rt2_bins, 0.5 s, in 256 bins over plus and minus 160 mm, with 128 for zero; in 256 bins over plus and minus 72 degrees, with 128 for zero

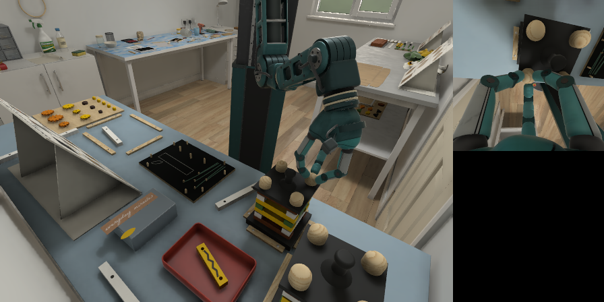R 466 187 162, 3 -11 -99, -73 -68 6, 16, tips 0 -17 153, 14 8 152, -14 8 152. Base. Camera 900 75 501, -80 -16 -58, -23 97 3

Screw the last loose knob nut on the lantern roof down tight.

0 128 128 134 128 136 199 223 128 124 130 130 129 130 119 133 131 128 128 128
